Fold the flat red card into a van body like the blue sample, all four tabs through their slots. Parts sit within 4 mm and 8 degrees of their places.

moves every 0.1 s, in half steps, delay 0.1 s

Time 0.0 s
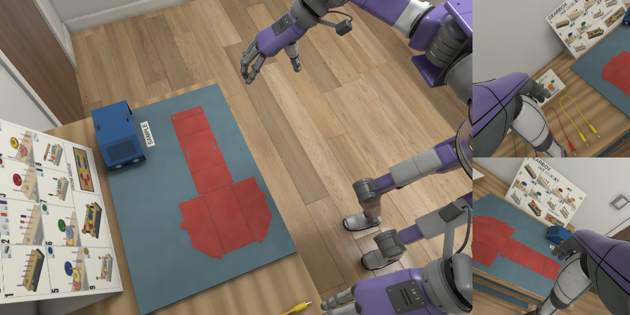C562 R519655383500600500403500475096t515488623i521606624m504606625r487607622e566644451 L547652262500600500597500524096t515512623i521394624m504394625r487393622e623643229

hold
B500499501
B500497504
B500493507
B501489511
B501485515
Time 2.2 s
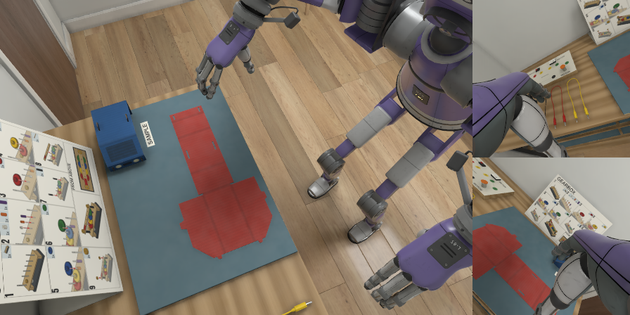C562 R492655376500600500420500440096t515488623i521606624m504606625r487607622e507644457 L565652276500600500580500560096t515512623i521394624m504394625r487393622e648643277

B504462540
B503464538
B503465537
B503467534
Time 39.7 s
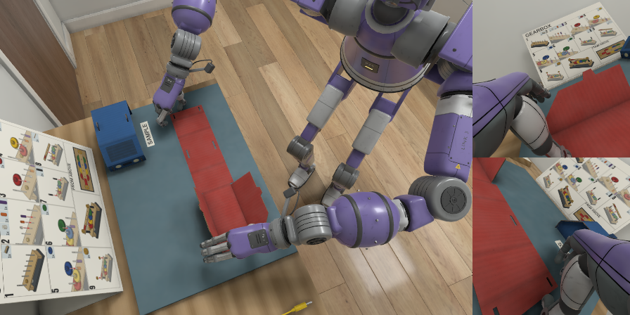C562 R450718398494599492444490418035t512512610i515581610m506543574r490540566e485646489 L490711301453588509585543532094t516503624i521394624m504394625r487393622e607683316

R500488494t506502499
R496496502t506502499 Lt501505499
R495506509t507502499e506500509
R495516509e502504506
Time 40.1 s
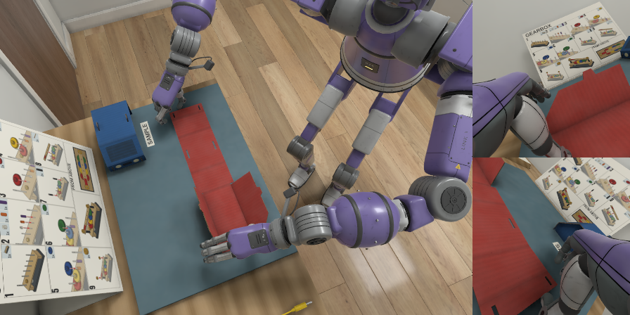C562 R449717399494599492444490418033t516514609i515581610m506543574r490540566e486645490 L491711301452587509585543532094t516503623i521394624m504394625r487393622e607683316

R497518503e500504500
R499514492t499500500e493508494
R502508484t497499500
R502500484
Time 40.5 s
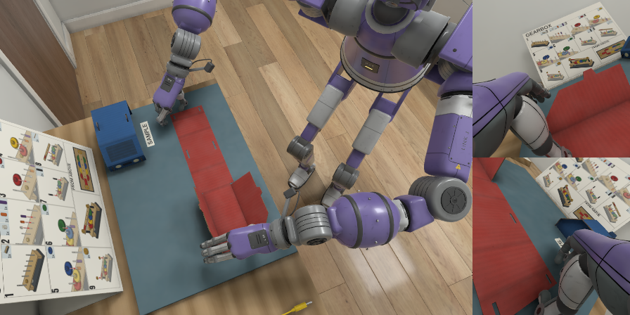C562 R450720398494599492444490418033t517514609i515581610m506543574r490540566e485647489 L491711301452587509585543532094t517503623i521394624m504394625r487393622e607683316

R501496491t498499501
R498490496 Lt499505500
R499486498
R498482496
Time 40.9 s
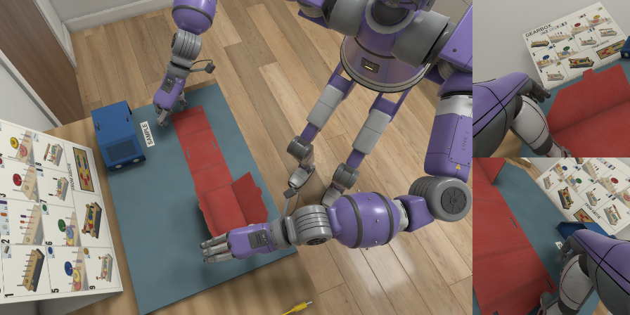C562 R450717397494599492444490418034t515513610i515581610m506543574r490540566e485647489 L491711301452587509585543532094t517503624i521394624m504394625r487393622e607683316

R498480494
R498476494500504500500
R500474494500508500500
R499460492500510500500
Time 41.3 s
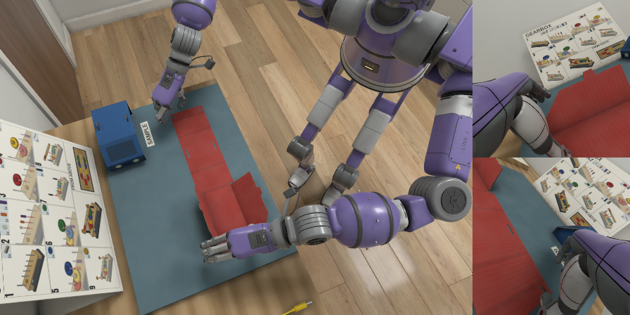C562 R450712396494599492442489420034t515513610i515581610m506543574r490540566e486646489 L491711301452587509585543532093t516502624i521394624m504394625r487393622e607683316

R499442487500510500500
R503430481500508500500
R504432479502508499500
R502456484
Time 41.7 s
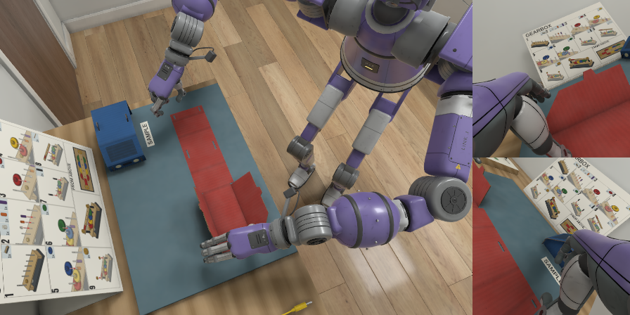C562 R451699393493599492436489424034t515513610i515581610m506543574r490540566e485645489 L491711301452587509585543532093t516502624i521394624m504394625r487393622e607683316

R499486492500502500500
hold
R497502499
hold
hold
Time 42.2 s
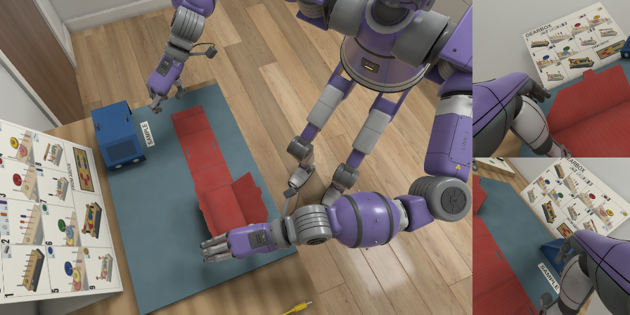C562 R451696393493599492436489424034t515513610i515581610m506543574r490540566e485646489 L491711301452587509585543532093t516502624i521394624m504394625r487393622e607683316

R496510502
R495520504500498500500
R495534509499496498500
R493544514499494498500
R490552519502492499500
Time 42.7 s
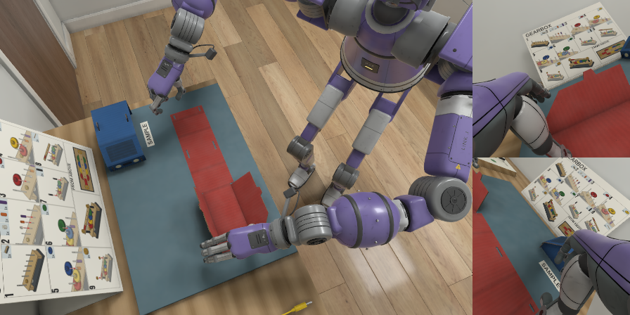C562 R451701394494599492437489423034t515513610i515581610m506543574r490540566e486645490 L491711301452587509585543532093t516502624i521394624m504394625r487393622e607683316

R491556521502492499500
R490558519500492500500
R493554516500492500500
R494546511500494500500
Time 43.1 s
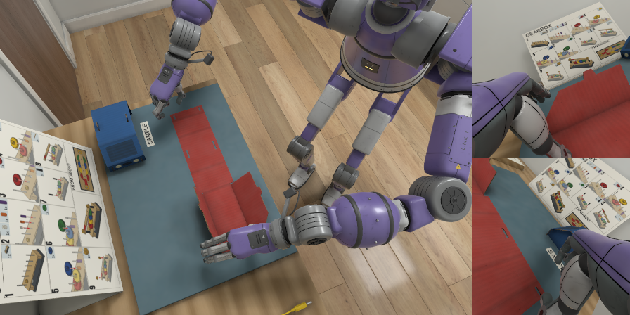C562 R449712398494599491442489419034t515513610i515581610m506543574r490540566e487645491 L491711301452587509585543532093t516502624i521394624m504394625r487393622e607683316

R496536506500496500500
R498526501
R498518496
R498512496
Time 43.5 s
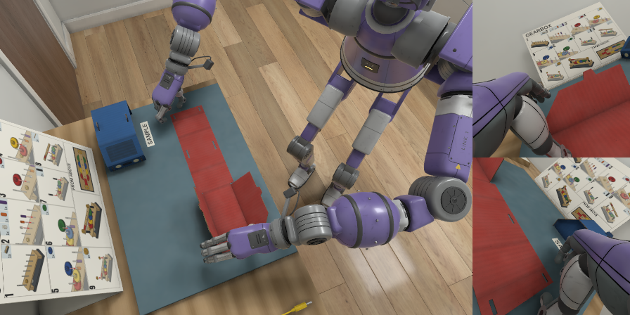C562 R449719400494599491444489418034t515513610i515581610m506543574r490540566e486646490 L491711301452587509585543532093t516502624i521394624m504394625r487393622e607683316

R498508496
hold
R497506499
hold
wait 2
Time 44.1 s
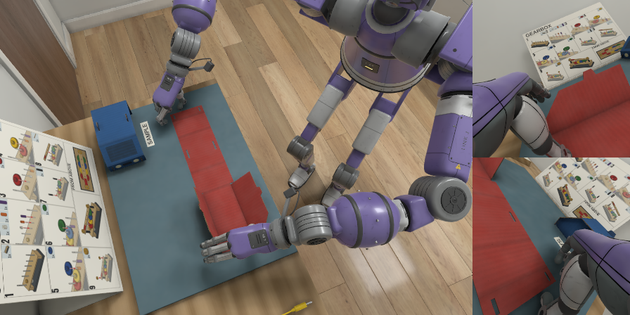C562 R449720400494599492444490418034t515513609i515581610m506543574r490540566e486646490 L491711301452587509584543532093t516502624i521394624m504394625r487393622e607683316

R498504494
R501502491
R502502484t501501500
R505502481
R502500484
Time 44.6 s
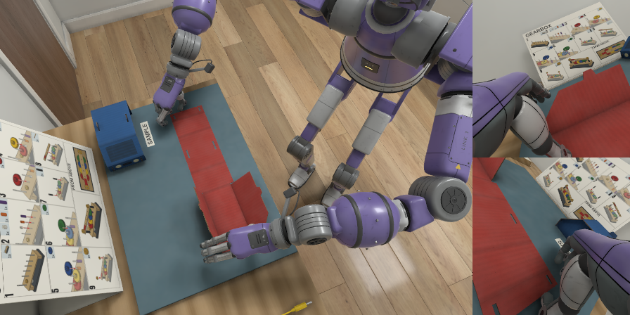C562 R450720398494599492444490418034t513513609i515581610m506543574r490540566e485647489 L491711301452587509585543532093t516502624i521394624m504394625r487393622e607683316

R501496487t503501500
R500490489t505501500
R501486491
R501484491t507502499
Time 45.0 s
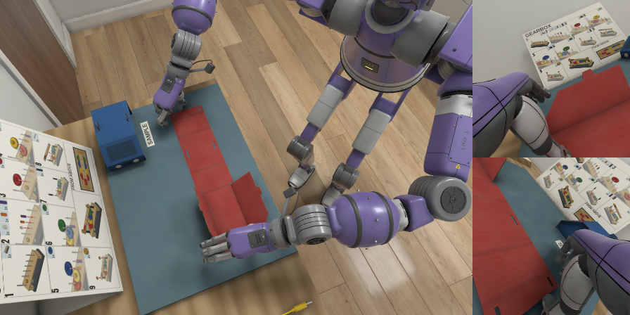C562 R450718398494599492444490418035t512512610i515581610m506543574r490540566e485647489 L490711301452588509585543532093t516502624i521394624m504394625r487393622e607683316

R501488493
R496496502t508502499
R494506511t508502499
R494516511t507502499
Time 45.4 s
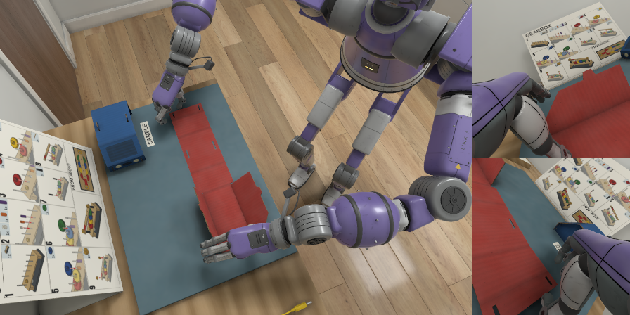C562 R449717399494599491444489418033t516514609i515581610m506543574r490540566e486645490 L490711301452587509584543532093t516502624i521394624m504394625r487393622e607683316

R497520503
R502514488 Lt500506499
R504506479t502500500
R504498479t502500500
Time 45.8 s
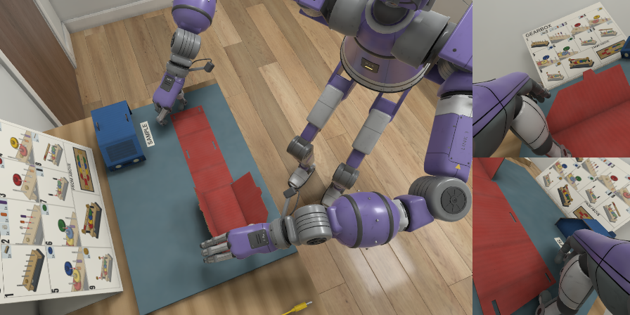C562 R449720399494599492444490418034t516513609i515581610m506543574r490540566e485646489 L490711301452588509585543532093t516502624i521394624m504394625r487393622e607683316

R504494483t503501500
R503490486
R504484488t505502499
R504480488t506503499
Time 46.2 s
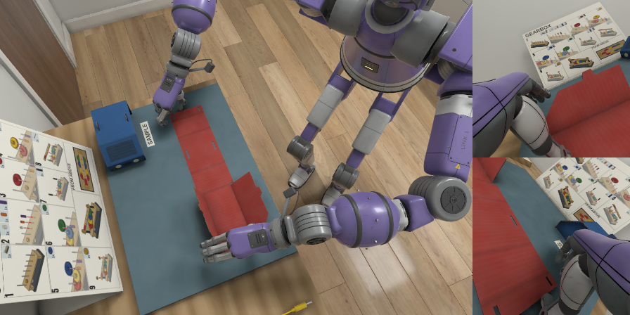C562 R450718398494599492444490418035t513512610i515581610m506543574r490540566e485646489 L490711301452588509585543532094t516503624i521394624m504394625r487393622e607683316

R502476488
R500474489499504498500
R501472491500508500500t506503498
R499458492500512500500t500500499
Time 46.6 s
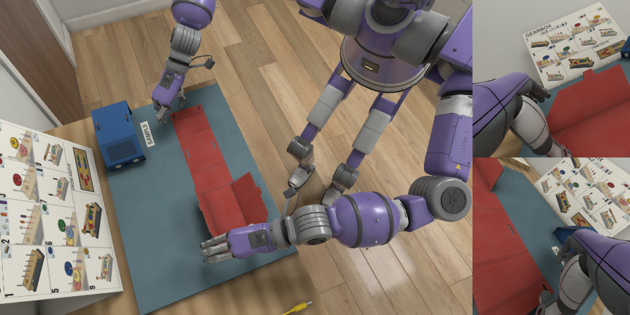C562 R450712396494599492442490419032t519515609i515581610m506543574r490540566e486645489 L491711301452587509584543532093t517502624i521394624m504394625r487393622e607683316

R498440490500512500500t497499500
R501430482500510500500t496498501
R504432479500508500500
R504458483500506500500
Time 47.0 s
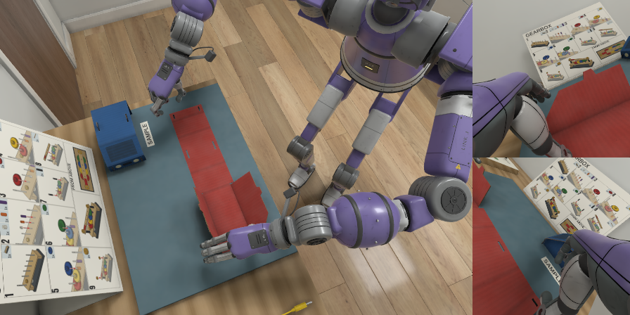C562 R451699393493599492437489423033t516514609i515581610m506543574r490540566e486645489 L491711301452587509584543532093t517502624i521394624m504394625r487393622e607683316

R500484494
R497500497
hold
hold
hold
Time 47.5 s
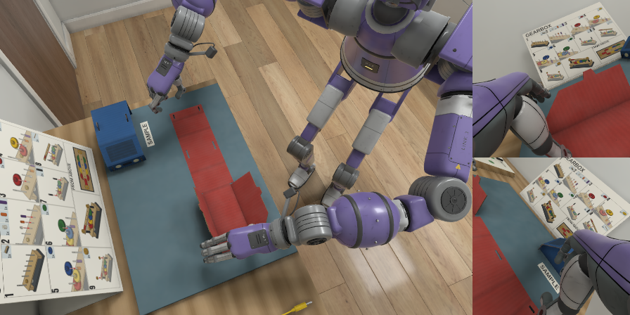C562 R451697393493599492435489424034t515513609i515581610m506543574r490540566e485645489 L491711301452587509585543532093t517502624i521394624m504394625r487393622e607683316

R497504499
R496510502500498500500
R495518504
R496532510502496499500
R493544516502494499500e506502509
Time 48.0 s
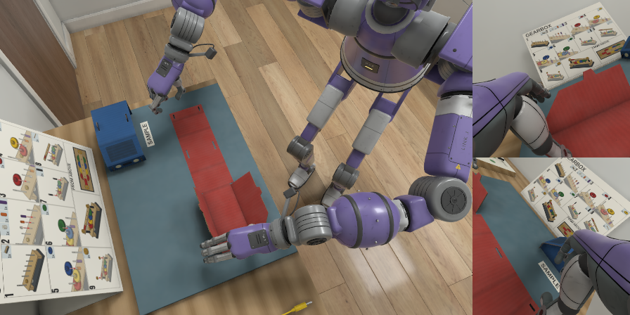C562 R451700394493599492437489423034t515513609i515581610m506543574r490540566e486645489 L491711301452587509585543532093t517502624i521394624m504394625r487393622e607683316

R490554519500492500500e506504510
R490558519500492500500 Lt499506499
R492556518500492500500 Lt499506499
R494556517499492498500
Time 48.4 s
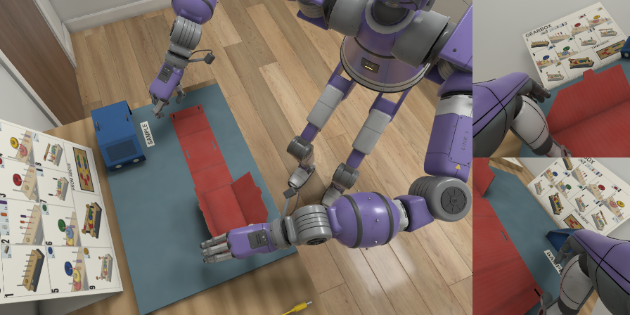C562 R449711398493599492441489420034t515513609i515581610m506543574r490540566e487645491 L490711301452587509584543532093t517502624i521394624m504394625r487393622e607683316

R494546513500494500500
R494536507500496500500
R498526501
R498518496
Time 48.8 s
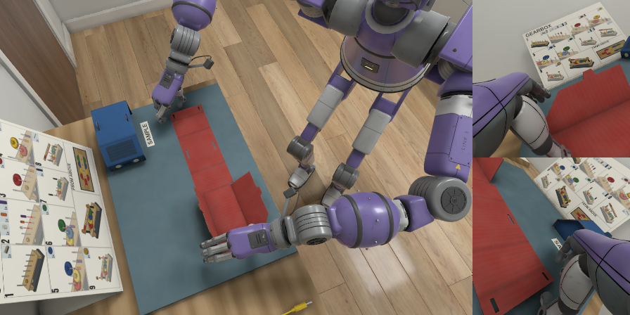C562 R449719400494599491444489418034t515513609i515581610m506543574r490540566e487646490 L491711301452587509584543532093t516502624i521394624m504394625r487393622e607683316

R498512496
R498508496
hold
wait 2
Rt500500501
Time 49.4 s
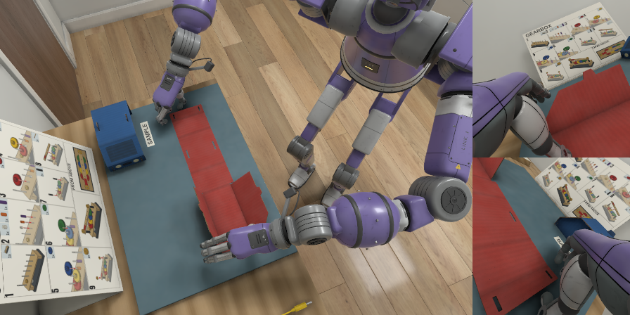C562 R449720400494599491444489418033t515514609i515581610m506543574r490540566e486646490 L491711301452587509584543532093t516502624i521394624m504394625r487393622e607683316

hold
hold
hold
R497506497
hold
hold
Rt501499501
hold
hold
hold
hold
hold
hold
hold
hold
hold
hold
hold
Rt501500501
hold
hold
hold
hold
hold
hold
hold
hold
hold
Rt502500501
hold
hold
Rt502500501
hold
Rt503500501
hold
hold
hold
hold
hold
Rt503500501
hold
hold
hold
hold
hold
Rt503500501
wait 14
R500506494
R500504489
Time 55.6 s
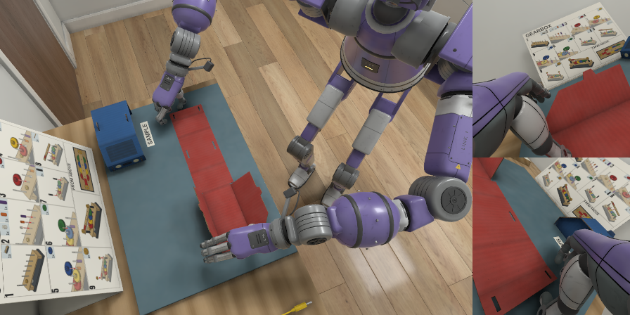C562 R449720400494599492444490418034t516513609i515581610m506543574r490540566e486646490 L491711301452587509584543532093t516502624i521394624m504394625r487393622e607683316

R501504482t503500500
R503502480
R504500483
R504496488
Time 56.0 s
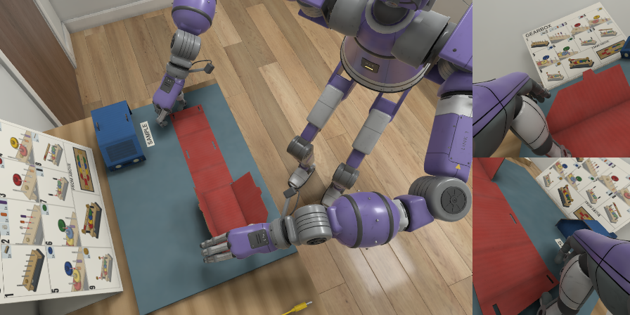C562 R449720398494599492444490418034t515513609i515581610m506543574r490540566e485647489 L490711301452587509585543532093t516502624i521394624m504394625r487393622e607683316

R502490488
R502484488 Lt501506499
R502480488
R502478488t504501500
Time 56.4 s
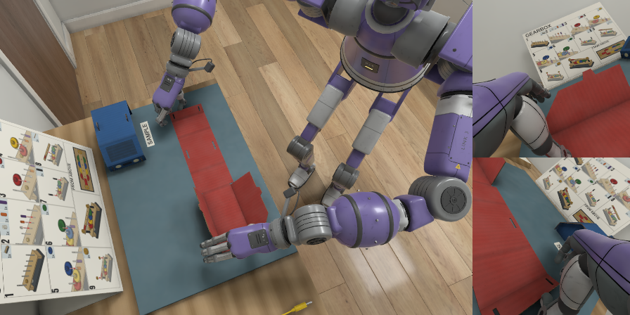C562 R450717397494599491444489418034t515513610i515581610m506543574r490540566e485647489 L491711301452587509585543532093t516502624i521394624m504394625r487393622e607683316

R503484490
R501494493
Rt504502499
hold
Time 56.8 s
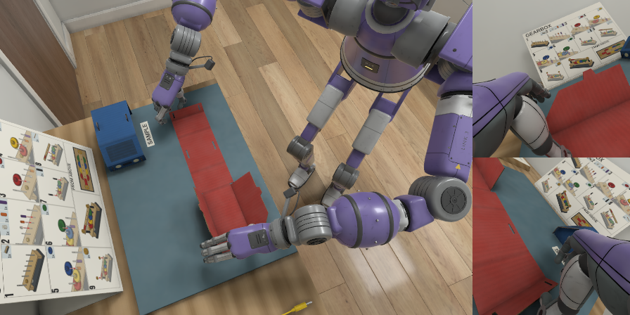C562 R450714396494599491444489418034t516513610i515581610m506543574r490540566e486646489 L491711301452587509585543532093t516502624i521394624m504394625r487393622e607683316

hold
hold
hold
hold
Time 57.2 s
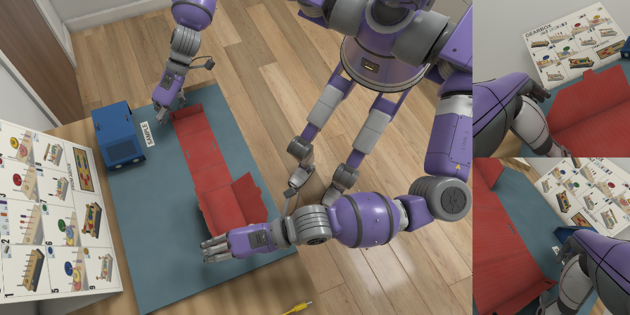C562 R450714396494599491444489418033t517514609i515581610m506543574r490540566e486646489 L491711301452587509585543532093t516502624i521394624m504394625r487393622e607683316

Rt502500500
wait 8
Rt501500500
hold
Rt501499500
hold
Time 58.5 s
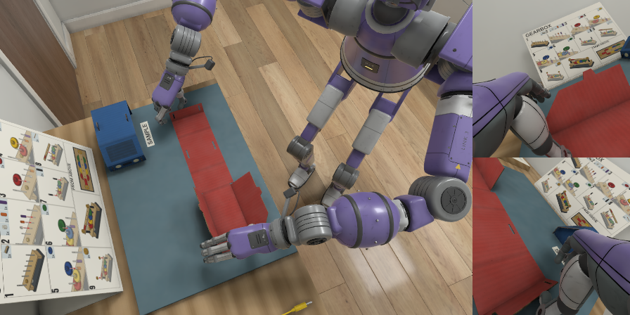C562 R450714396494599491444489418034t517513609i515581610m506543574r490540566e486646489 L491711301452587509585543532093t516502624i521394624m504394625r487393622e607683316

hold
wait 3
Rt502501500
hold
hold
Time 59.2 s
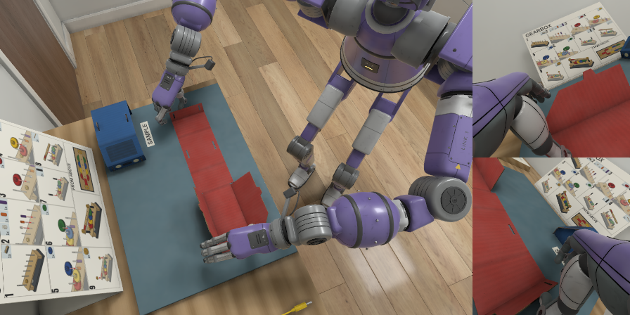C562 R450714396494599491444489418034t517513609i515581610m506543574r490540566e486647489 L491711301452587509585543532093t516502624i521394624m504394625r487393622e607683316

R498494494500502500500
R497480493500506500500 Lt499505499
R500462489500510500500
R501448487500510500500
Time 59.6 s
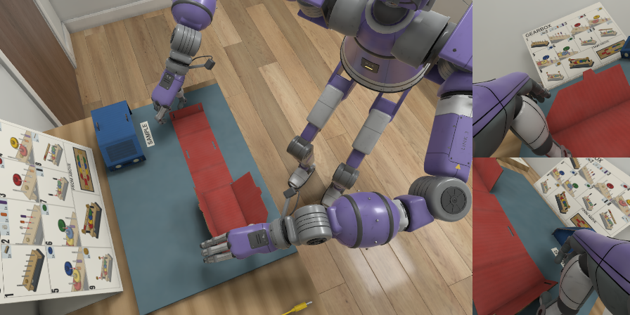C562 R450712395494599491442489419034t517513609i515581610m506543574r490540566e486646489 L491711301452587509585543532093t516502624i521394624m504394625r487393622e607683316

R501440482502510499500
R504436477502510499500
R504450479500508500500
R502476488
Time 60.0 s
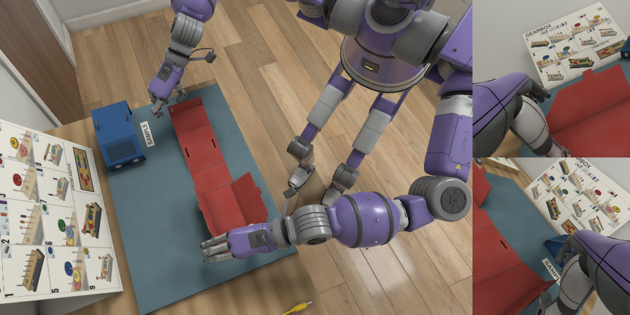C562 R451699392493599492437490423034t517513609i515581610m506543574r490540566e485646488 L491711301452587509584543532093t516502624i521394624m504394625r487393622e607683316

Rt501500500
hold
hold
hold
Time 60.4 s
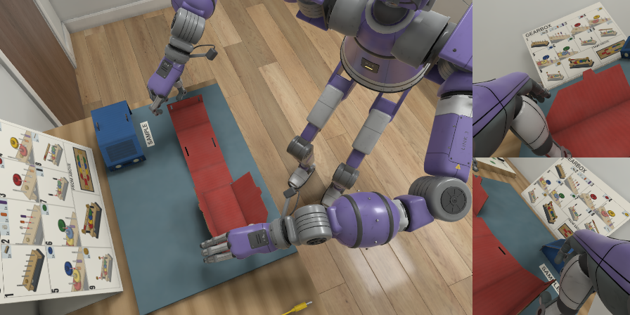C562 R451697391493599492436489424034t517513609i515581610m506543574r490540566e485646488 L491711301452587509584543532093t516502623i521394624m504394625r487393622e607683316

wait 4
Rt500499500
hold
hold
hold
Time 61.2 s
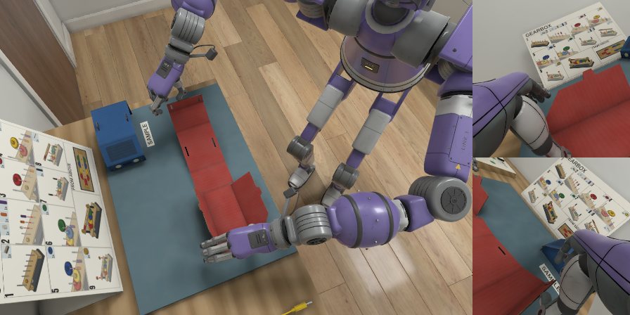C562 R451697391493599492436489424034t517513609i515581610m506543574r490540566e485646488 L491711301452587509585543532093t516502623i521394624m504394625r487393622e607683316

hold
Rt501501500
hold
hold
hold
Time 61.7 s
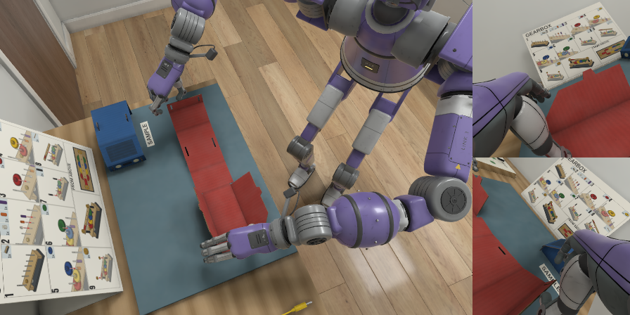C562 R451697391493599492436489424034t517513609i515581610m506543574r490540566e485646488 L491711301452587509584543532093t516502623i521394624m504394625r487393622e607683316

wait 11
Rt501500500
hold
Lt500506500
hold
hold
hold
hold
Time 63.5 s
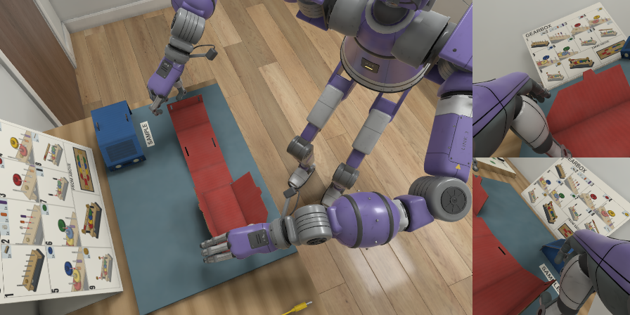C562 R451697391493599492436489424034t517513609i515581610m506543574r490540566e485646488 L490711301452587509584543532093t516502625i521394624m504394625r487393622e607683316

hold
hold
hold
Lt500505499
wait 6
Lt499505499
hold
hold
R501472487497504497500
R505440474492508497500
R508420462487510494500
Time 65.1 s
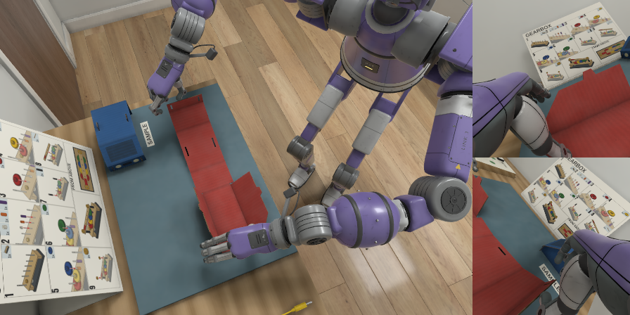C562 R452693390494599490434489425034t517513609i515581610m506543574r490540566e484647487 L491711301452588509585543532093t516502624i521394624m504394625r487393622e607683316

R512420454484510493500
R515422446485510491500
R517430441487510488500
R519436436487508488500e468512437
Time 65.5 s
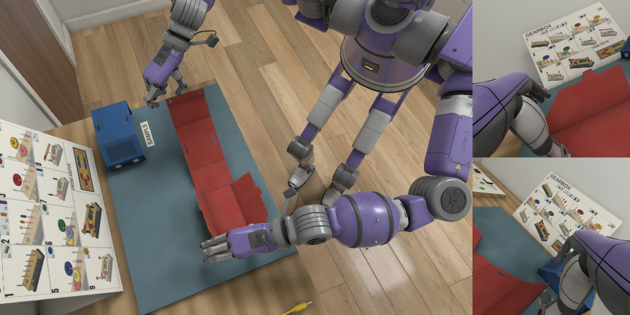C562 R455676380498598480429485432034t517513609i515581610m506543574r490540566e479650478 L491711301452587509584543532093t516502624i521394624m504394625r487393622e607683316

R520444432487508488500e470506432
R523450428487508488500
R525458427489508489500
R518470439492506490500
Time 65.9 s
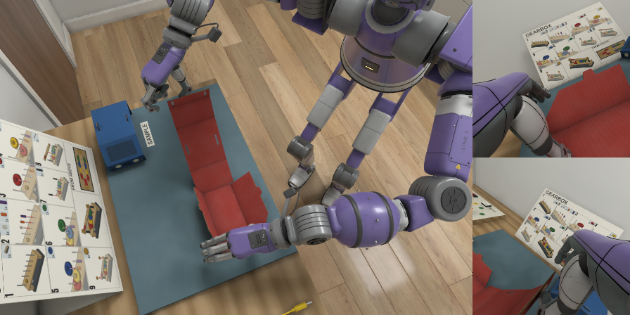C562 R461664366505596471423485437034t518513609i515581610m506543574r490540566e473651463 L491711301452587509584543532093t516502624i521394624m504394625r487393622e607683316

R513480452494504491500
R506492472t498500500
hold
Rt498500500
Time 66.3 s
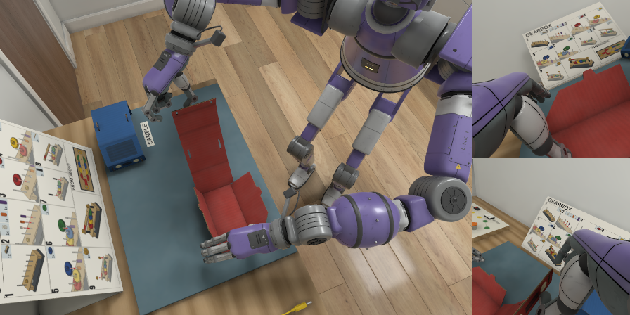C562 R464660357509594468421487440034t517513609i515581610m506543574r490540566e471651456 L491711301452587509585543532093t517502624i521394624m504394625r487393622e607683316

hold
hold
hold
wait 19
R505502476501500497500 L499530503498500505500
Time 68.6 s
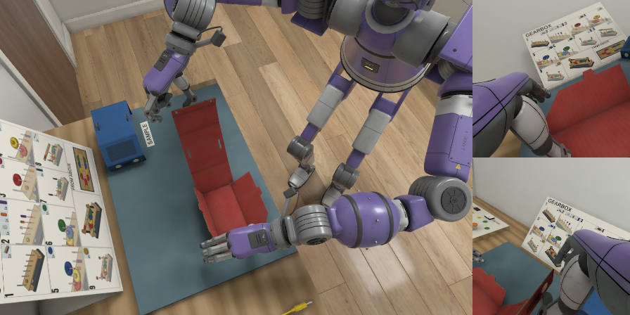C562 R463660358509594468421487440034t515513609i515581610m506543574r490540566e471651456 L491711301452587509584543532093t516502624i521394624m504394625r487393622e607683316

R512502454504498494500 L502528504497500510500
R516506439507496491500 L503526503496500512500
R519510434509496490500 L503526503495500515500
R520514432509498490500 L503524503494500517500
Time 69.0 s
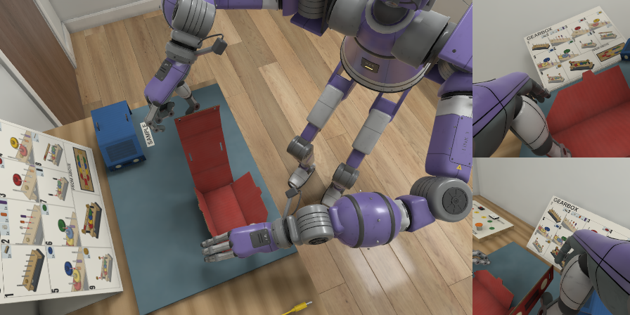C562 R467660349514595471422493438034t515513609i515581610m506543574r490540566e470652442 L491711301448585508582547531092t516501624i521394624m504394625r487393622e610685316

R520518432509498490500 L503524503494498517500
R519518434508498488500 L503524503494498517500
R516520438507498486500 L504522505495500515500
R514520445506498487500 L503522503496500512500
